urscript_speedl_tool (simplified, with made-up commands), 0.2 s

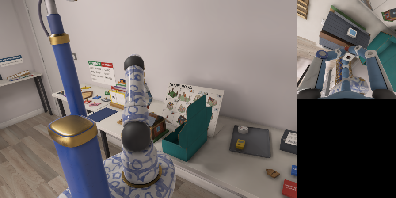R -76 543 1214, 10 99 -8, 74 -12 -66, 13, tips 0 -11 143, 15 6 145, -15 5 145. Base. Camera 1548, -4 38 92, 99 10 0

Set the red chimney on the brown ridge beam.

speedl(in_tool([-0.005, 0.002, 0.048, 0.04, -0.04, -0.09]), a=5)
rq_move(255)
set_thumb([0.000, 0.000, 0.000])
set_index([0.000, 0.000, 0.000])
set_middle([0.000, 0.000, 0.000])
set_base([0.000, 0.000, 0.00])
